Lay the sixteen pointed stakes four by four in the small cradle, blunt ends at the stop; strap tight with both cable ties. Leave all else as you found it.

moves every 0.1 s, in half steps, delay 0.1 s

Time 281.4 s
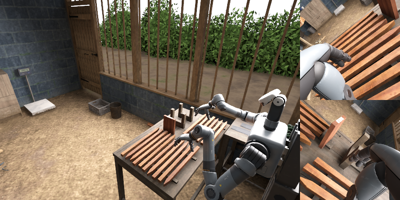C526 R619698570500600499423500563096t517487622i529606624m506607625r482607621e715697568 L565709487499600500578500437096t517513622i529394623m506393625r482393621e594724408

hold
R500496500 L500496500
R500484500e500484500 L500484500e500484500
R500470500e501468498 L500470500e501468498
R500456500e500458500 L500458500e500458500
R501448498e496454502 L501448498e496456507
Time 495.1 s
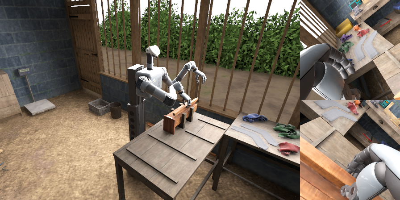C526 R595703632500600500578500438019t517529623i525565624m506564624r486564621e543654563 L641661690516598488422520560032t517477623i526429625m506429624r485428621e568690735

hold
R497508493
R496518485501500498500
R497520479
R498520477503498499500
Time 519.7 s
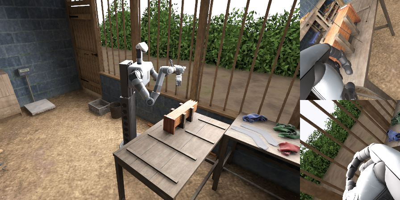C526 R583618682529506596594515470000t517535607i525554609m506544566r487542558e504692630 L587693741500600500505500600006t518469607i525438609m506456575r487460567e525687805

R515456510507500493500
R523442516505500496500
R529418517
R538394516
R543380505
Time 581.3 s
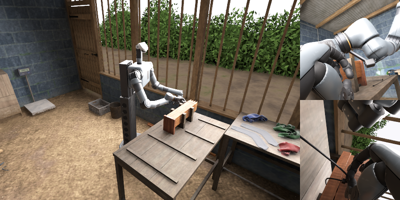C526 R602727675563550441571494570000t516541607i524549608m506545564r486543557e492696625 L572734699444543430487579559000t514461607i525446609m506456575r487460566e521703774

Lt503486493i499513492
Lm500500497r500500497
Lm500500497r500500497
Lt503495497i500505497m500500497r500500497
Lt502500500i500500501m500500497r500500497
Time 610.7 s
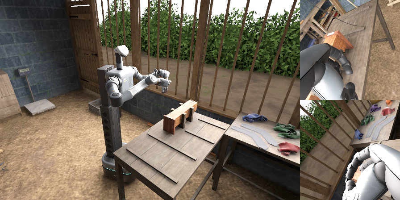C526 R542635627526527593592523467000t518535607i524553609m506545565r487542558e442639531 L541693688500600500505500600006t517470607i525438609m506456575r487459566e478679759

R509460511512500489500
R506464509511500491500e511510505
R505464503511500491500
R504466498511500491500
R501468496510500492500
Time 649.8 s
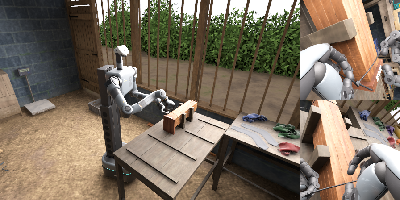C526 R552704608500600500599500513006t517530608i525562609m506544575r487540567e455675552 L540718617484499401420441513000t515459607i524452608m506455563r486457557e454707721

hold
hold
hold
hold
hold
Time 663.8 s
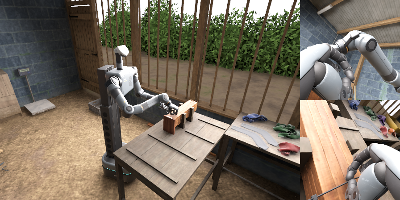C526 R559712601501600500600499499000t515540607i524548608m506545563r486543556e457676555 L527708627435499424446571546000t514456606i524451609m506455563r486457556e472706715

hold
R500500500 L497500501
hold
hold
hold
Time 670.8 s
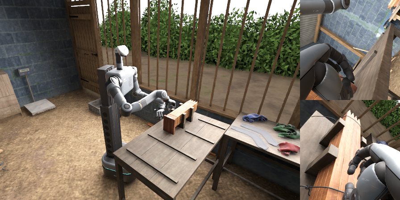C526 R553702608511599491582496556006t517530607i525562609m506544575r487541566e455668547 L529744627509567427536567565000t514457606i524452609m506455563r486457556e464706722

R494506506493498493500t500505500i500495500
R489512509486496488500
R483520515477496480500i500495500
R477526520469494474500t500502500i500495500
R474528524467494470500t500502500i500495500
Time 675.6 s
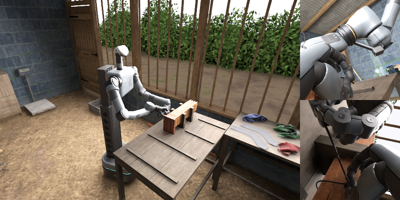C526 R548725612563550441571494571000t516540607i524549608m506544568r487541561e446685555 L525735630451549428499582557000t514457606i524452609m506455563r486457556e478704717

hold
R500500500
hold
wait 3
R503504495t501501500i500500499m500500501r500499501
R508508488t501497500i500505500m500500504r500499503
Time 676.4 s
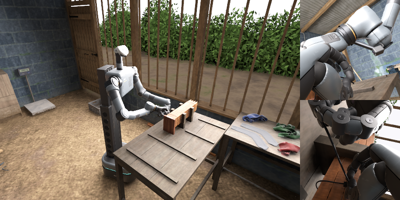C526 R548724612563550441571494571000t516540607i524549608m506544568r487541561e446685555 L525735630451549428499582557000t514457606i524452609m506455563r486457556e478704717

R507508486t501493501i501510501m500500506r500499505
Rt501491502i501510501r500500505
Rt501491502r500500503
Rt501492503
R504506493t501492503
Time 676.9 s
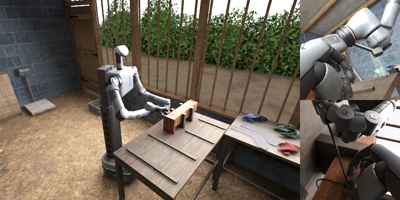C526 R549725611563550441570494571000t516535605i525560609m506544574r487540567e445685555 L525734630451549428499583556000t514457606i524452609m506455563r486457556e478704717

Rt502493504
Rt502493504
hold
hold
R503506492
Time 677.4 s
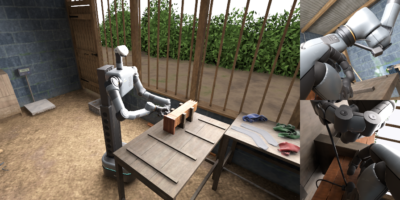C526 R549725612563550441570494571005t517531606i525561609m506544575r487540567e446685555 L525734630451549428499583556000t514457606i524452609m506455563r486457556e478704717

R500496493t502495504
R499484494
R499484497
R501490496
Rt498498502
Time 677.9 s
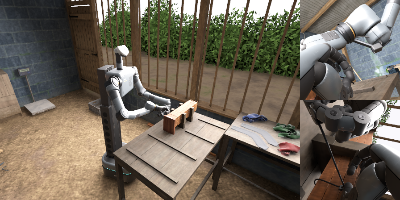C526 R548722612563551441571494571007t520529609i525561609m506544575r487540567e446684554 L525734630451549428499583556000t514457606i524452609m506455563r486457556e478704717

R502498497t497499501
Rt497500500i500498500
R502496497t497505499i500495500
R502494497t497505499i499495500
Rt498504499i500495500
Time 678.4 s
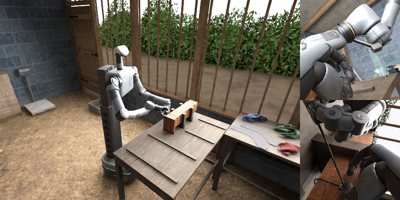C526 R548722612563551441571494571004t519531609i525559609m506544575r487540567e445684554 L525734630451549428499583556000t514457606i524452609m506455563r486457556e478704717

Rt498503500i499494500
Rt499502500i500495500
Rt499502500i500495499
Rt499503500i500495498
Rt499503500
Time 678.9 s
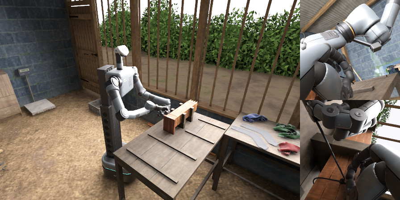C526 R548722611563550441571494571000t518537607i524551609m506544575r487540567e445684554 L525735630451549428499582557000t514457606i524452609m506455563r486457556e478704717

Rt499503501
Rt499504500
hold
Rt500504500 L499498502501500503500
Rt500505500 L497496501
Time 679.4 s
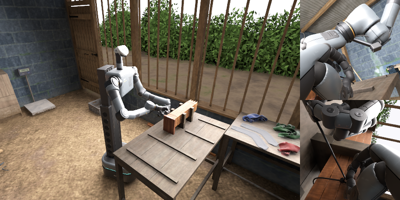C526 R548722611563550441571494571000t518539608i524550609m506544575r487540567e445684554 L525735630451549428499582557000t514457606i524452609m506455563r486457556e478704717

L496498502501500503500
Rt500505499 L496498502
Rt500505499i500499499 L497496505499500504500
Rt500505499 L497496505499502504500
Rt500501499 L495496504501502506500
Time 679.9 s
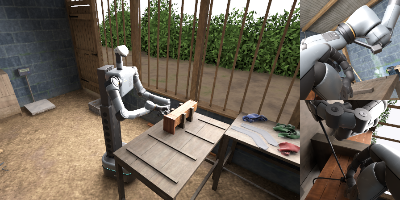C526 R548722611563551441571494571000t518541608i524552610m506544575r487540567e445684554 L524733631450547428496582557000t514457606i524452609m506455563r486457556e477704717

Rt500503498i500495497m500500499r500500499 L493496503500500507500
Rt500505496i499492495m500500497r500500497 L492494504500500507500
Rt500508496i499490494 L493494507501502506500
Rm500500497r500500497 L493494507501502506500
Rm500500497r500500497 L493496507501500506500
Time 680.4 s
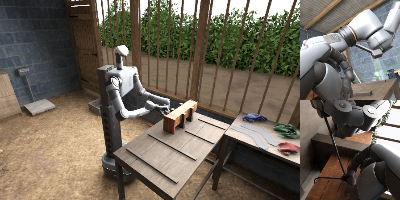C526 R548722611563551441570494571000t518542607i524551609m506544572r487540564e445684554 L523732632446545429492582557000t514457606i524452609m506455563r486457556e477704718

Rm500500497r500500497 L490498508501500506500
Rm500500497r500500497 L488498511
R505496496m500500497r500500497 L488498511501500503500i499508494
R500500500500500500500m500500497 L500500500500500500500
R500500500m500500497r500501497 L501504498
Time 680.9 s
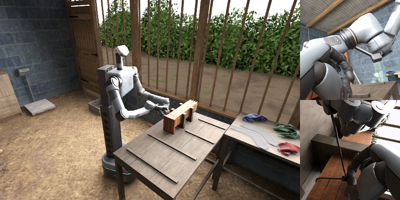C526 R547722612563551441570494571000t518542607i524551609m506544568r487540560e445684554 L522730633445544429489581558000t513455606i524452609m506455563r486457556e475704720

Rm500500497 Lt505495497
Rm500501498
Rm500501498r500501499
Rr500502499
hold
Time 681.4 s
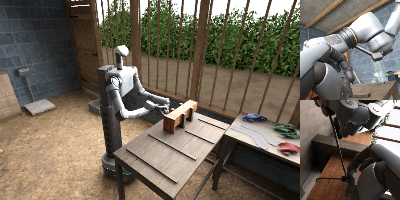C526 R547722612563551441570494571000t517542607i524551609m506545564r487542557e445684554 L522731633445544429489581558000t513456606i524453608m506455563r486457556e475704719

Rt502506497i500493495m500500501 L500502500t505495498i499506495m500500501r500501501
R499500502t501500499i500500498m500499504r500499504 L505502496t504501500i500499498m500501504r500502504
R498500503t501491501i501509499m500500506r500498507 L506500494t503509501i501490500m500499507r500502507
R497498505t500487501i501513500m500498508r500497509 Lt503514502i501486501m500501510r500502509
R494490506t500486502m500499508r500498507 Lt504515502i501485502
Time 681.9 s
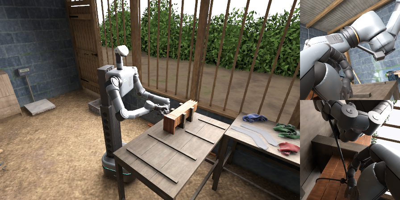C526 R547722612563551441570494571000t517538607i525555608m506544568r487541561e445685554 L523731632445544429490581558000t515459606i524448607m506455568r487459561e476704718

R489478509t500492501m500500506 L500500500t502508501i501492501
R486464507t500497500 L495500504t501502500i500498500m500500502
R485444504 L482498517
R485428497t500501500 L470488533
R485418487t500501500e503470473 L469468554
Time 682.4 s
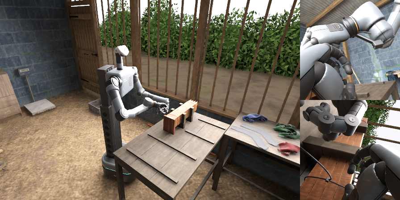C526 R544712614563551442570494571009t517528608i525564609m506544575r487540567e445683553 L520731634445544429489581558006t517470608i525438609m506456575r487460566e474704720

R487416479e504464469 L476448564
R491422477e502466475 L498430564
R493436481e501474481 L515420556499502502500
R497454486e502480487 L520422549
R499472490 L517432543
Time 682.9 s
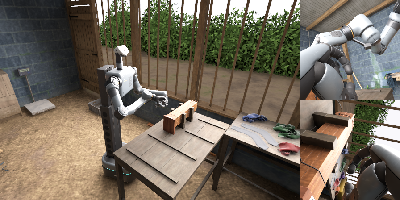C526 R541692609563551442570494571009t517529608i525564609m506544575r487540567e445675546 L519714650445544429490581558006t517470608i525438609m506456575r487460566e466702733

R499486494 L512448532
R498496499 L508466520
L504484508
L502496501
hold
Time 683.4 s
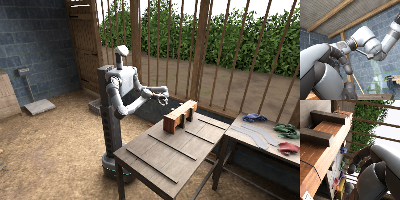C526 R540689608563551442570494571009t517529608i525564609m506544575r487540567e445673545 L521703657445544429490581558006t517470608i525438609m506456575r487460566e467700738

hold
hold
hold
hold
hold
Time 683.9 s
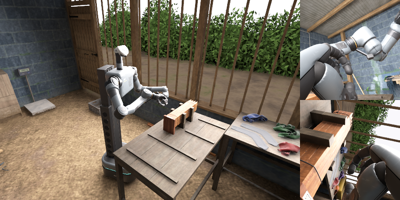C526 R540689608563551442570494571009t517529608i525564609m506544575r487540567e445673545 L521703656445543429490581558006t517470608i525438609m506456575r487460566e467700738

hold
hold
hold
hold
hold
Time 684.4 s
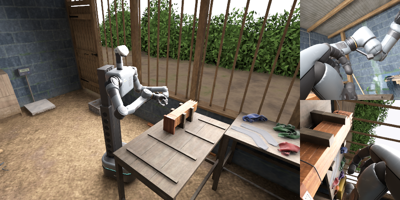C526 R541689608563551442570494571009t517529608i525564609m506544575r487540567e445673545 L521703656445543429490581558006t517470608i525438609m506456575r487460566e467700738

done
